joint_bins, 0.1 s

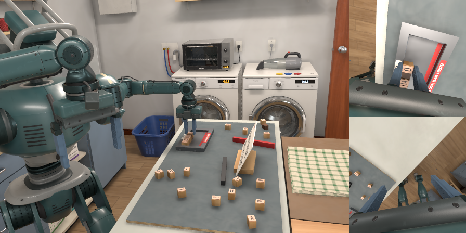R joints 126 13 -103 71 -56 98 -124, 478 -44 1174, 0 0 -100, 0 -100 0, 110. L joints 99 143 -98 109 82 -91 90, 56 611 905, 0 0 -100, 84 55 0, 25. Torso joints 379. Base. Camera 1075 -293 1456, -74 59 -33, 64 76 -7

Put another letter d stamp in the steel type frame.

128 128 128 128 128 128 128 255 128 128 128 129 128 128 128 93 128 128 128 128
